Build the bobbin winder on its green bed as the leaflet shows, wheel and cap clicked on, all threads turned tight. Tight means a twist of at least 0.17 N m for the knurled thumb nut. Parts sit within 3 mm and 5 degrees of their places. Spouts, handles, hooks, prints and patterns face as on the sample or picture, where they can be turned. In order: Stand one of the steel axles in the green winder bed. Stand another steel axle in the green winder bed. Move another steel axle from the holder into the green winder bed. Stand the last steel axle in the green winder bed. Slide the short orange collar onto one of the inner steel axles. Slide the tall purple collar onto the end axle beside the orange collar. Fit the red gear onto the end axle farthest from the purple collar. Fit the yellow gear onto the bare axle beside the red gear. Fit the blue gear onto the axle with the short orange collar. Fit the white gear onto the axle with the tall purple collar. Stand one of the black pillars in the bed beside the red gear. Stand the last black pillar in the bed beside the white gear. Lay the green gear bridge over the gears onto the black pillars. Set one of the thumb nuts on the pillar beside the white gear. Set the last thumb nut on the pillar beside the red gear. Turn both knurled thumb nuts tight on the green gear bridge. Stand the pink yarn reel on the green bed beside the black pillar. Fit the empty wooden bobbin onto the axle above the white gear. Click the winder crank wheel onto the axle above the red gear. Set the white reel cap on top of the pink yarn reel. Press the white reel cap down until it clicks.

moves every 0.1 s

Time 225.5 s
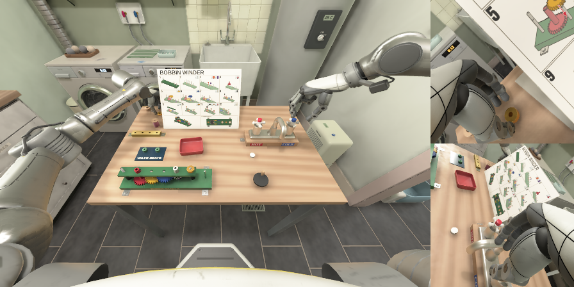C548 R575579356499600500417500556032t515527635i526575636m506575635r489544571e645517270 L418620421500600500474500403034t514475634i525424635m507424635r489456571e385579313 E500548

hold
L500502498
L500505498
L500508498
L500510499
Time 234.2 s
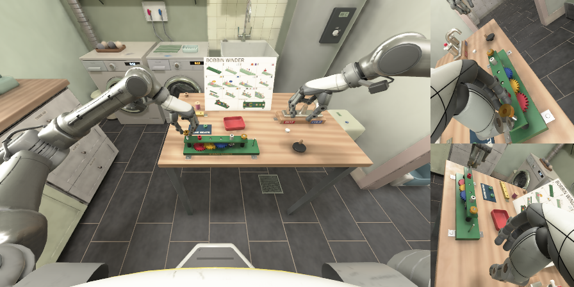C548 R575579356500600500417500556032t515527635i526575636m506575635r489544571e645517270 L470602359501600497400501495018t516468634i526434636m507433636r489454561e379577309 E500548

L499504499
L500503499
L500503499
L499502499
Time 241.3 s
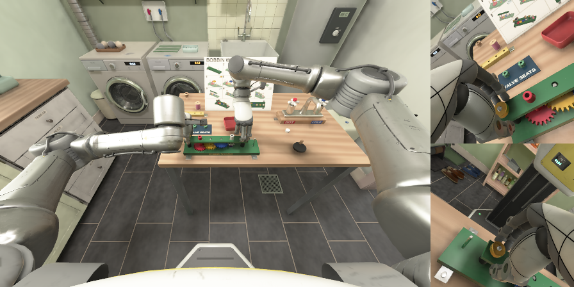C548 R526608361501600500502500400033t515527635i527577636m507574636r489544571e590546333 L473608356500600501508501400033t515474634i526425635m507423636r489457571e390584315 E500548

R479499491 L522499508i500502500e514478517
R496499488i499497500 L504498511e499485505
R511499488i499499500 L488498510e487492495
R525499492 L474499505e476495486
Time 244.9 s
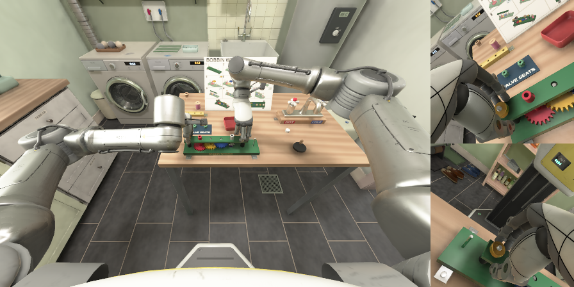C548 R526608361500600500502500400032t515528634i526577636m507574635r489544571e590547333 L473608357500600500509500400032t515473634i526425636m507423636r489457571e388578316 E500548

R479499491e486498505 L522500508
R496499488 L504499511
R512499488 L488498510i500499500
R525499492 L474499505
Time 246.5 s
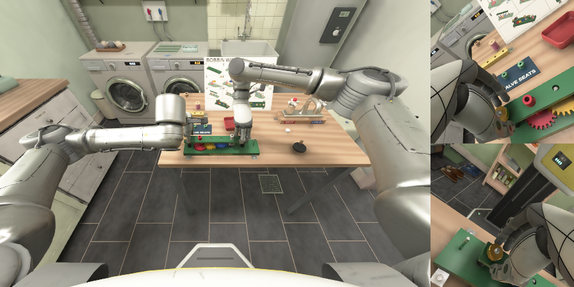C548 R529609359500600500501500400030t515527634i526574636m507574635r489544571e591547333 L471609358500600500509500400031t515473634i526426636m507426635r489457571e389578316 E500548

L492499498
hold
hold
hold
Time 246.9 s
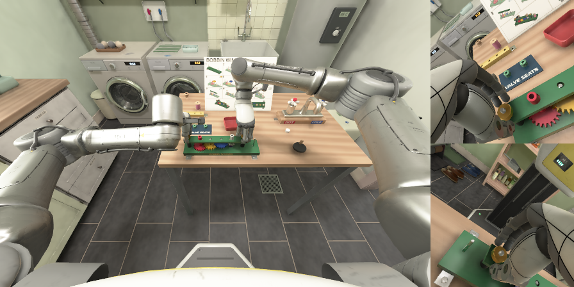C548 R530609359500600500501500400030t515527634i526574636m507574635r489544571e592547332 L470609358500600500509500400031t515473634i526426636m507426635r489457571e387578315 E500548

R501499498
hold
hold
hold
R515499499 L486499498
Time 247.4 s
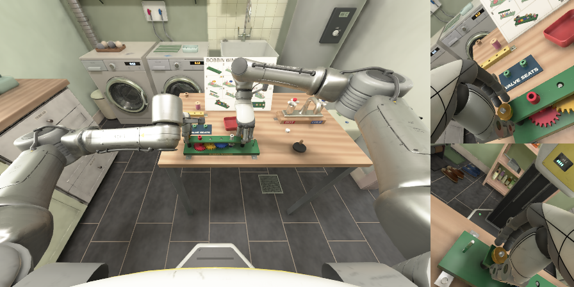C548 R530609359500600500501500400030t515527634i526574636m507574635r489544571e593547332 L470609358500600500509500400031t515473634i526426636m507426635r489457571e387578315 E500548

R526499500e516499493 L474499496
R515499502e505498498 L485499493e486496490
R493499506 L508499491e506499505
R475499506 L526499495
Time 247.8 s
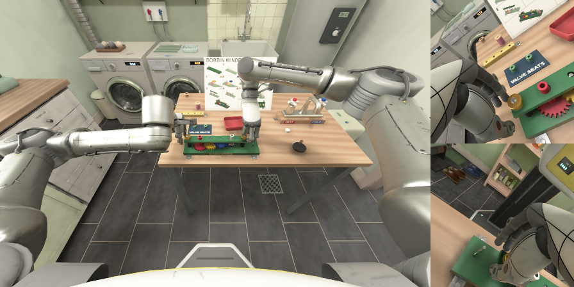C548 R534609361500600500501500400030t515527634i526574636m507574635r489544571e595546332 L466609356500600500509500400032t515473634i525425636m507426635r489457571e382576312 E500548

R468500502 L533500501
R470499496 L531500505
R479499491 L522499508
R495499488 L504499509
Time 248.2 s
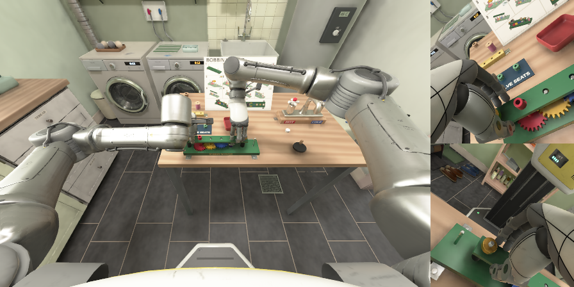C548 R523609360500600500501500400031t515527634i526574636m507574635r489544571e587547334 L477609358500600500509500400032t515473634i526426636m507425635r489457571e393578319 E500548

R511499488 L488499508
R525499491e521498493 L474499504
R532499497e522497492 L468499499
R530499503e516500494 L471499493
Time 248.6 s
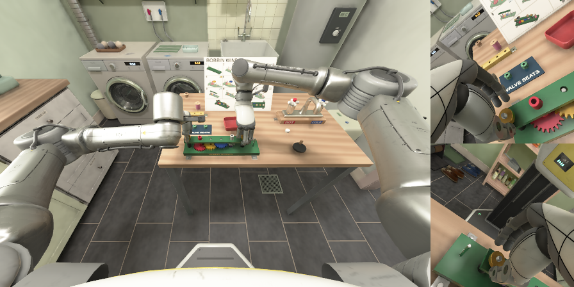C548 R531609357500600501501501400034t514523635i526574636m507574635r489544571e595547331 L468609360500600500509500400034t514476634i526426636m507426635r489457571e385577314 E500548

R522500507t501505500e507502498 L480499489t501496500
R505500510t500502500e493502504 L497500488t500499500
R489499509 L512499490
R475499505 L526499494
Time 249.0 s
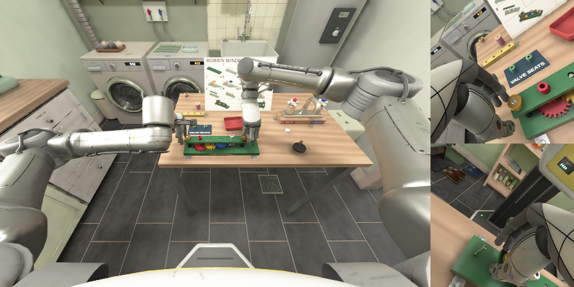C548 R534609361500600500501500400030t515528634i526574636m507574635r489544571e595547332 L466609356500600500509500400031t515473634i526425636m507426635r489457571e382577312 E500548

R468499501 L533499499
R470500496 L531500504i500504499
R479500491 L521500508
R495499488 L504499510
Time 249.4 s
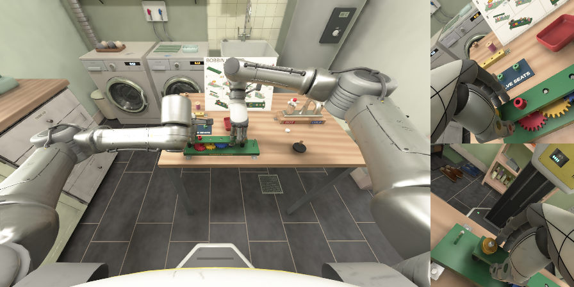C548 R523609359500600500501500400030t515528634i526574636m507574635r489544571e587548334 L477609358500600500509500400031t515473634i526426635m507425635r489457571e393579318 E500548

R511498488e512497496 L488499509e488494495
R525499492e521496492 L475499504e476493487
R532499497 L468498498e470494481
R530499503 L470498493
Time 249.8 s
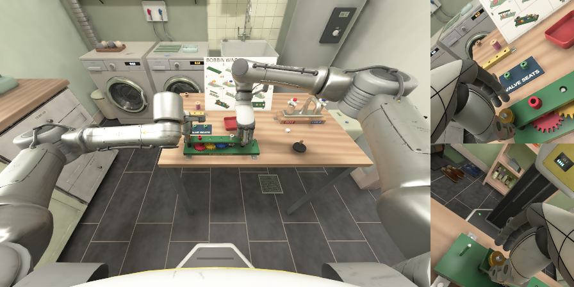C548 R531609357500600501501501400034t514523635i526574636m507574635r489544571e595546331 L468609360500600500509500400034t514476635i526426635m507426635r489457571e385576314 E500548

R522499507 L479499489t501496499
R505500510 L497500488t500499500
R489500509 L513500490
R475500506 L526499495
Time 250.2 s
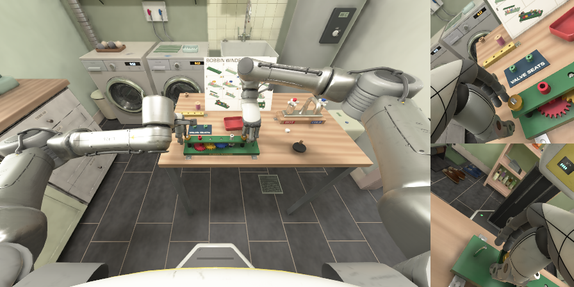C548 R534609361500600500501500400030t515528634i526574636m507574635r489544571e595547332 L466609356500600500509500400031t515473634i526426635m507426635r489457571e382577312 E500548

R468499501 L533499499
R470499495 L531500504
R478499491i499496499 L522499508m500503499
R496499488e500499501 L504499510
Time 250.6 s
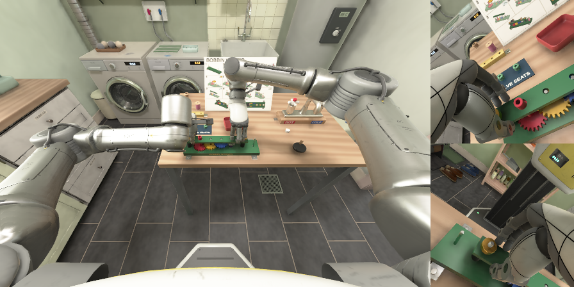C548 R523609359500600500501500400030t515528634i526574636m507574635r489544571e587548334 L477609358500600500509500400032t515473634i526426635m507425635r489457571e393579319 E500548

R512499488e513496496 L488499509e488494495
R525499492 L475499504
R532499497 L468498498
R530499503 L470499492
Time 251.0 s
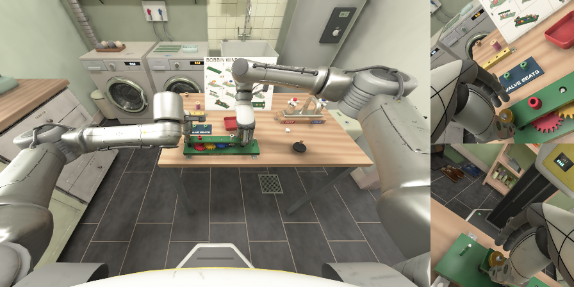C548 R531609357500600501501501400034t514524635i525573635m507574635r489544571e595546331 L468609360500600500509500400034t514476635i526426635m507426635r489457571e385576314 E500548

R521499507 L479499489t501496499
R504499510 L496500488
R489500509 L512499490
R475500506 L526499495t500501500
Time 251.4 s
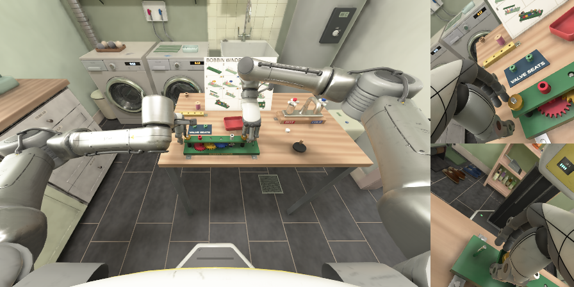C548 R534609361500600500501500400030t515528634i525573635m507574635r489544571e595547332 L465609356500600500509500400031t515472634i525425635m507426635r489457571e382577312 E500548

R469499501e472499511 L533499500
R471499495 L531500504
R479499491 L522499507
R502499493 L498499504
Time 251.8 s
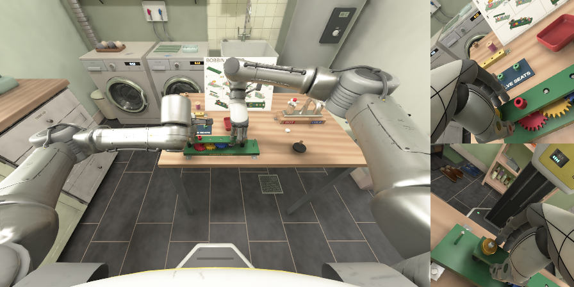C548 R523609359500600500502500400030t515528634i526574635m507574635r489544571e587547334 L476609358500600500509500400031t515473634i526426635m507425635r489457571e393579318 E500548

R522499497 L478499500e478494488
R521499498 L479499497
hold
R502499499
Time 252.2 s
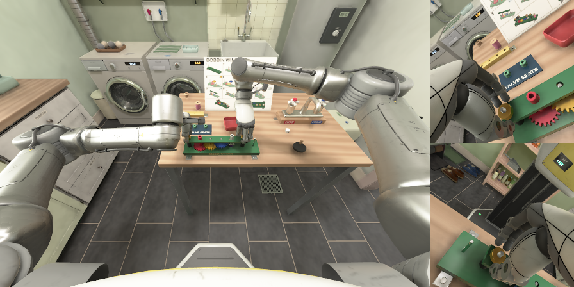C548 R530609359500600500501500400030t515528634i525574635m507574635r489544571e593547333 L470609358500600500508500400031t515473634i526426635m507426635r489457571e386577315 E500548

hold
hold
hold
hold
R501499498
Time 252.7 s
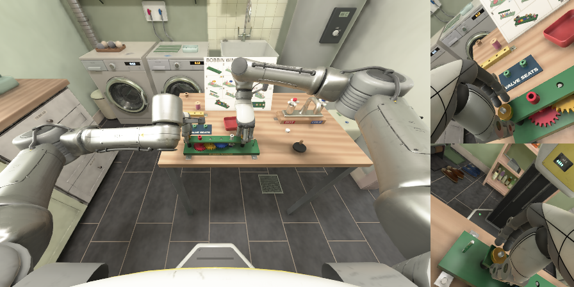C548 R530609359500600500501500400030t515528634i525574635m507574635r489544571e593547332 L470609358500600500509500400031t515473634i526426635m507426635r489457571e387577315 E500548

hold
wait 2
Rt501503500i500497500m500497500 Lt500498500i500503500m500503500
R500499499500501500500t501505500i500495500m500496500 L500499499500501500500t501496500i500504500m500505500
Rm500496500 Li500504500
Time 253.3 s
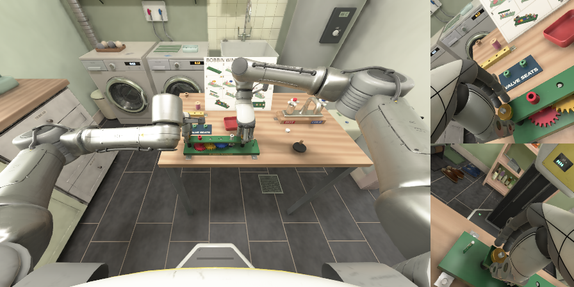C548 R530609359500600500501500400025t515530634i525571635m507571635r489544571e593547332 L470609358500600500508500400027t515472634i526428635m507428635r489457571e386577315 E500548

R500499499500501500500t500499500i500495500m500496500 L500499499500501500500t501497500i500504500m500505500
R500500499500501500500t500499500i500495500m500496500 Lt500497500i500504500m500505500
Ri500495500m500496500 L500499499500501500500t500497500i500504500m500499500
R500499499500501500500t501506499i500497499m500498499 Lt500500501i500502500
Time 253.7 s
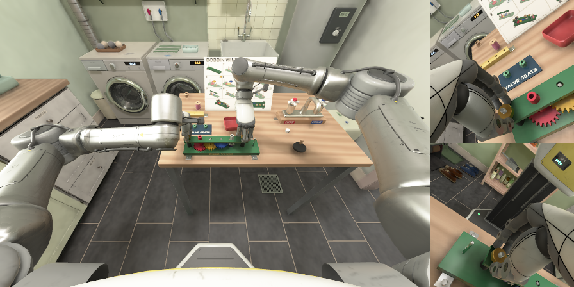C548 R530609359500600500500500400022t515529634i526567636m507568635r489544571e593547332 L470609358500600500507500400021t515469634i526432636m507431636r489457571e386577315 E500548

R500499499500502500500t502518495i499493497m500493497r500500498 L501500499500502500500t501491497i499505498m500507497r500500499
R501500500500508500500t503529490i498487495m499489494r500500497 L501500499501508500500t502481494i498509497m499512496r500500497
R501499500500515500500t503531488i497485494m499487493r500500497 L500499498501516500500t501487496i499506498m499508498
R501499499501524500500t503530489m499486494r500500497e514498495 L500499498500526500500t501485495i499506498m500508497r500500497
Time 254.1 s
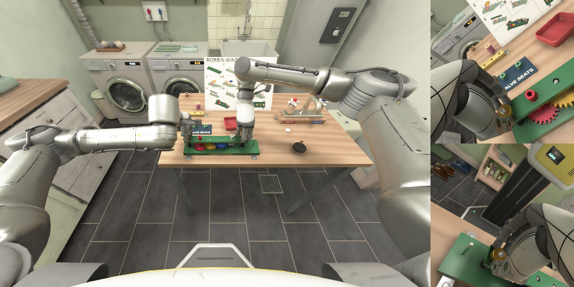C548 R530609359500600500488500401018t516533634i526566635m506567634r489544569e595547331 L470609358500600500495500400018t516467634i525433635m506432635r489457569e383576313 E500548

R501499499501532500500t503529489i497484494r500500497 L500499498500533500500t501482494i499508497m500510496r500500497
R501499499500536501500t503529489r500500497 L499499498500537500500t501479493i499510497m500511496r500500497
R501499500500536501500t503529489r500500497e527498485 L499499499500538499500t502477492i498511496m500513495r500499497
R501499500500536501500t503529489i497485495r500501497 L499499500500538499500t502475491i498513496m500514494r500499497
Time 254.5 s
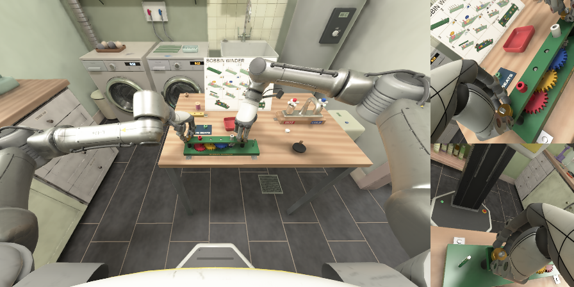C548 R530609359500600500445500417017t516533634i527565635m506567635r489544565e605546327 L470609358499600500448500415017t516466633i526434635m506432635r489456565e374571306 E500548

R501499500501536500500t502529489r500501497 L499499500500538499500t502473489i498513495m500515493r500499497
R501499500501537501500t502528489i497487495m500485493r500501497e527493482 L499499500499538499500t502473489r500499497
R501499500501537501500t502528489m500484493r500501498 L499499500499538500500t502473489
R501499501501537501500t502528489 L500499501500538500500t502474490m499514494r500499498
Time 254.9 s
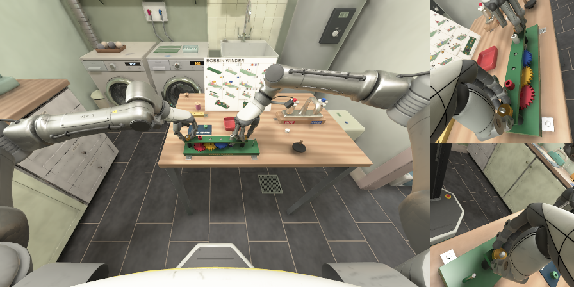C548 R530609359501600500411501455016t516534634i527563635m508569635r489545561e617543319 L470609358499600500412499453017t516466633i526433635m507432635r489455561e370562304 E500548

R500499501500535501500t502527489m498482492r500502499e520488482 L501499500500537500500t502473490i498515495r500498499
R500499501501529501500t502527489 L502499498499531499500t501474490i497517494m499512495
R500499501501522500500t502528489i497489496 L502499498499523499500t501474490m500510496
R500498502501513500500t502528489i497490496 L502498497499514500500t501473490m501508496
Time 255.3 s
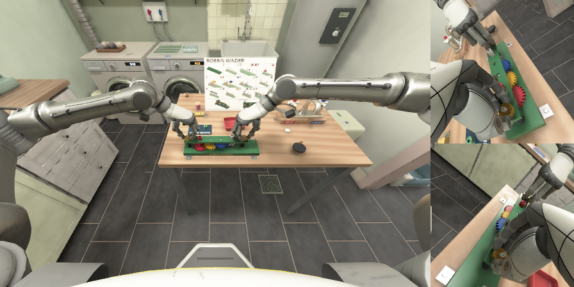C548 R530609358500600500400500493016t516534634i527562634m509569635r489547560e623538313 L470609359500600500400500493016t516466633i525431635m505436634r489453560e373559308 E500548

Rt502528489 Lt501474490
Rt502528489 Lt501473490
Rt502528489 L502499497500501500500t501473489
Rt502528489 Lt501473489
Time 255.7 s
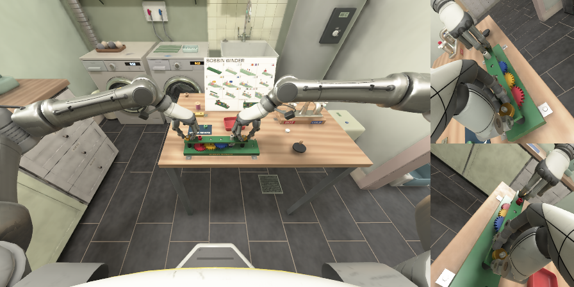C548 R530609358500600500400500497016t516533634i527562634m508569635r489547560e624538312 L470609359500600500400500497016t516466633i525431635m506436634r489453560e374559309 E500548

R501499502t502528489i497491497 Lt501473490
R500499499500500500500t503528489 L501499499500500500500t501473490
Rt503528489 Lt500473490
Rt503529489 Lt500473490i498518494m500507497
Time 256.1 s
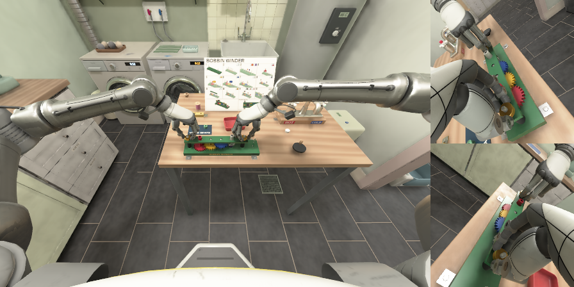C548 R530609358500600499400500496016t516533634i526562634m508569635r489547560e624538312 L470609359500600500400500496016t516466633i525431635m506437634r489453560e374559309 E500548

Rt503529489 Lt500473490
R500499499500500500500t503529489 L500499499500500500500t500473490
Rt503529489i498492497 Lt500473490
Rt503529489m497481491 Lt500474489
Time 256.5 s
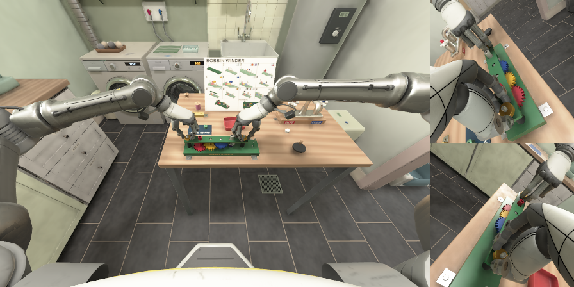C548 R530609358500600499400500494016t516533634i526562634m508569635r489547560e624538313 L469609359500600500400500495016t516466633i525431635m506436634r489453560e374559308 E500548

Rt503529489 Lt499474489
Rt502527490m498482492 Lt499475490
R500499500500503500500t501514496i499496499m500491497 L501499498500502500500t499488496i499509497m500503498
R501499502501504500500t500500499i500501500m502500500 L502499497500504500500t500500501i500501500m500500501
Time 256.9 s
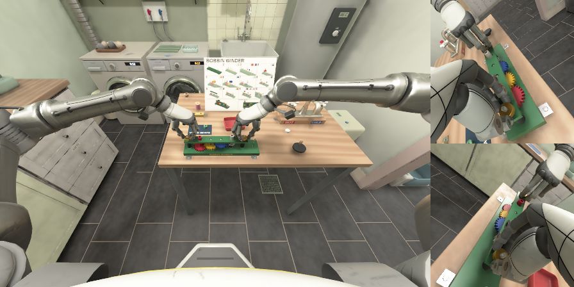C548 R530609358500600499400500496017t516533634i526562635m507569635r489547560e624538313 L470609359500600500400500496017t516466633i526431635m505436634r489453560e374559308 E500548

R501499503501504500500t500499500m501501500 L502499497t500501500i500499500m500499500
L502499497
Ri499500500m500500499 Lt500500499i500499500m500498500
Rt500499500i499501500m500501500 Li500498500m500497500
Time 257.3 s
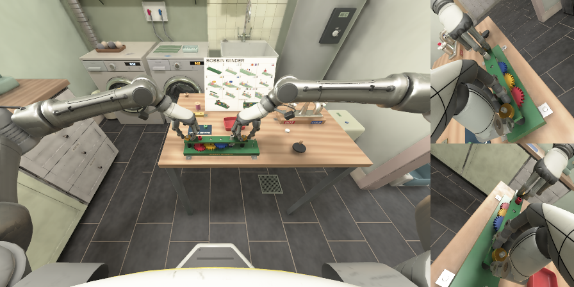C548 R530609358500600499400500498021t515531634i527564635m508572635r489547560e624538312 L470609359500600500400500498021t515469634i526429636m505435634r489453560e374559309 E500548

R501499501501501500500t499496500i499506500m500504500r500499501 Lt500502500i500496500m501495500
Ri499509500m499504500r500498505 Li500498500m501495500
Rt500498500i499509500m499502500r500497507 Lm501496500
R500499500i499507500m499499500r500497507 L500499499m500499500
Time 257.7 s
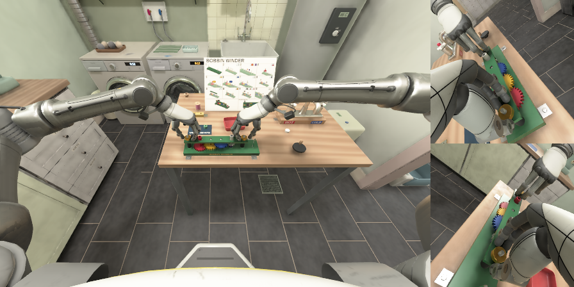C548 R530609359500600500400500499031t515528634i525574635m507575635r489544566e624538312 L470609358500600500400500499026t515471634i526427636m506430634r489453560e374559309 E500548

Ri500501500m500498500r500499506
R500494499500501500500i500498500 L500496499500497500500t499504500i500496500m500495500r500502504
R500486499500502500500 L500491500500492500500t499507500i500494500m501491501r500501505
R501472498500503500500r500500501 L499484503500484500500r500501506
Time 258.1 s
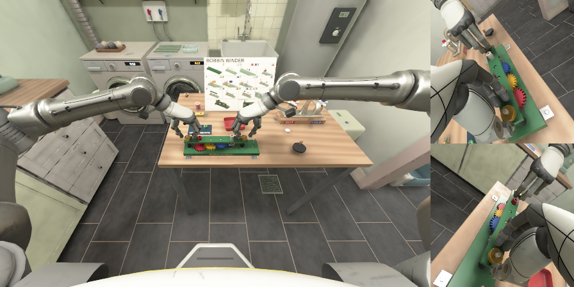C548 R530606359500600500400500501029t515528634i525573635m507573635r489544571e624536311 L470607358500600500400500491036t514476634i526422636m506423635r489454564e374558308 E500548

R502459498500505500500 L498478507500476500500r500501506
R508452497500506500500e505474488 L496476514500470500500
R517450496500507500500 L494480522500466500500r500502504
R530457495500507500500 L493486528500465500500
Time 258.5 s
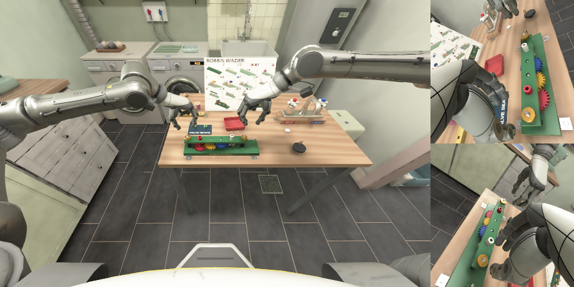C548 R535586358500600501401500510029t515528634i525573635m507573635r489543571e628526306 L468599366500600499414500449041t514478634i526421636m507421635r489456570e372554307 E500548

R541468494500507500500 L492492531501464500500
R550480493499507500500 L492497532501464501500
R554491492499507500500 L492500532501464501500
R555497492500507500500e521497462 L492502533501464500500
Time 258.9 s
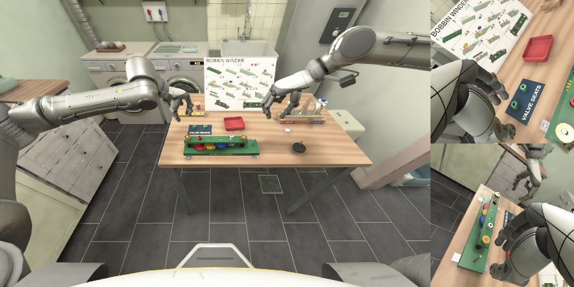C548 R556579356499600500402499520029t515528634i525573635m507573635r489543571e638523290 L464597380500600500450500413041t514478634i526421636m507421635r489457571e375556310 E500548

R556499491500507499500e518496462 L492503532501464500500
R555499491499508499500 L491502531500466501500
R555499491499508499500 L491502530500467501500
R555499492500507500500 L493502526501476501500
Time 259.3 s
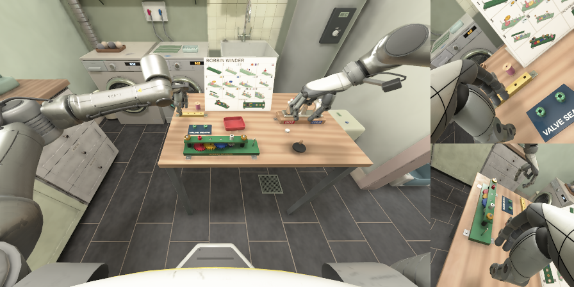C548 R579579353500600500405500531029t515528634i525573635m507573635r489543571e645522274 L461598393501600499496499400041t514478634i526421636m507421635r489457571e383559317 E500548

R555499492500507500500 L494502521501488501500
R554500491500507499500 L495501513
R554499491499507499500
R554498492499507499500
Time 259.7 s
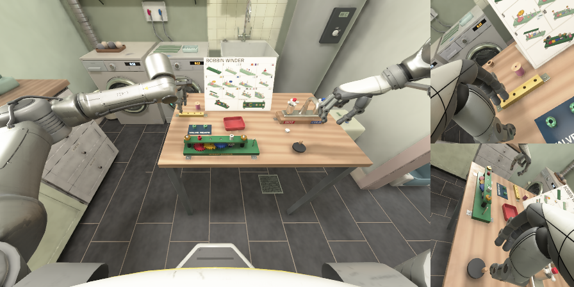C548 R602579350499600500409499540029t515528634i525573635m507573635r489543571e649522260 L459599398500600500501500400041t514478634i526421636m507421635r489457571e387560320 E500548

R554499492500507499500 L499500499
R554499492500507499500
R554499492500508499500
R554499492500508499500
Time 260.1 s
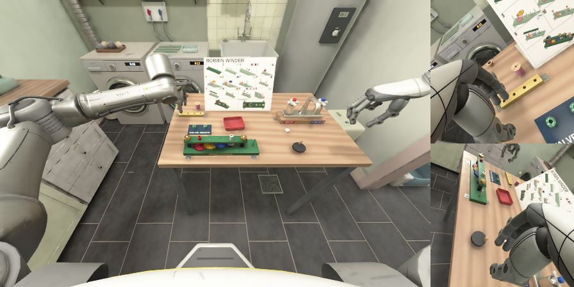C548 R625579347500600500414499550029t515528634i525573635m507573635r489543571e650521251 L459599398500600500501500400041t514478634i526421636m507421635r489457571e387560320 E500548

R554499491500507499500
R552499491500505500500
R550498492500504499500
R541499494
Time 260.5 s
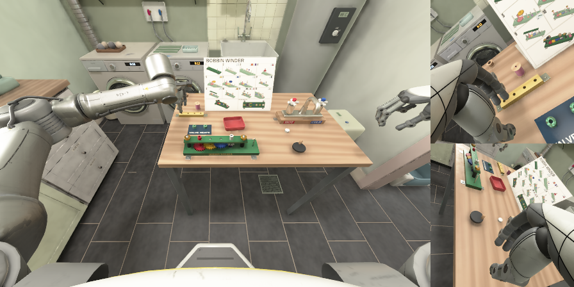C548 R647579345500600501417499556029t515528634i525573635m507573635r489543571e650521249 L459599398500600500501500400041t514478634i526421636m507421635r489457571e387560320 E500548

R529499495
R516499497
hold
R500498499
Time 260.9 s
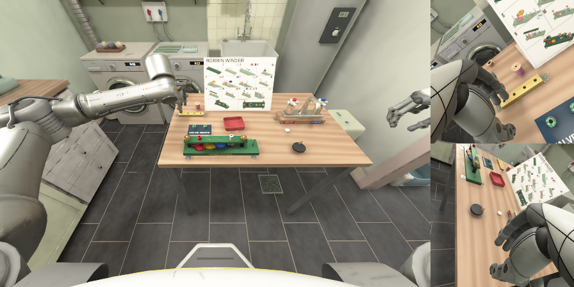C548 R653579344500600500417500556029t515528634i525573635m507573635r489543571e650522250 L459599398500600500501500400041t514478634i526421636m507421635r489457571e387560320 E500548

hold
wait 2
R498499499
R497499500 L498499499
Le501497501
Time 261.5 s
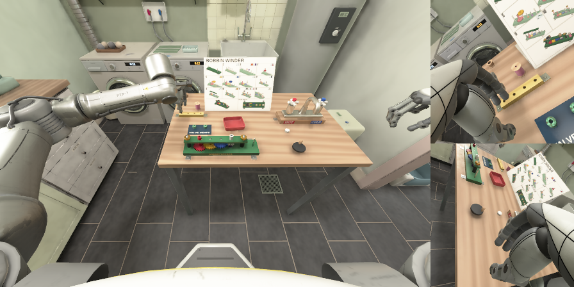C548 R653579344500600500417500556029t515528634i525573635m507573635r489543571e650522250 L459599398500600500501500400041t514478634i526421636m507421635r489457571e387560320 E500548

hold
hold
hold
B501500500
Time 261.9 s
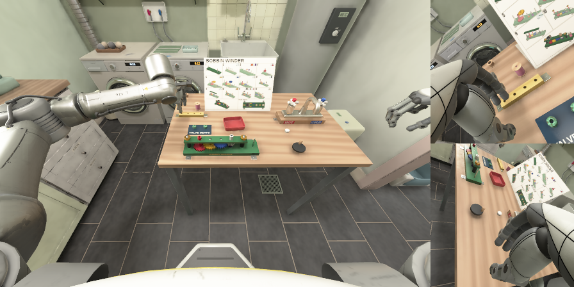C548 R653579344500600500417500556029t515528634i525573635m507573635r489543571e650522250 L459599398500600500501500400041t514478634i526421636m507421635r489457571e386559320 E500548

B507497500
B518493500
B531489500
B541486500
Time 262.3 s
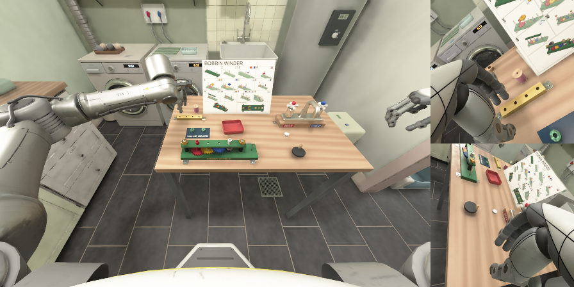C548 R653579345500600501417500556029t515528634i525573635m507573635r489543571e650522250 L459599399500600500501500400041t514478634i526421636m507421635r489457571e386560319 E500548

L500502503 B548483500
B551482500
B550483500
B545484500
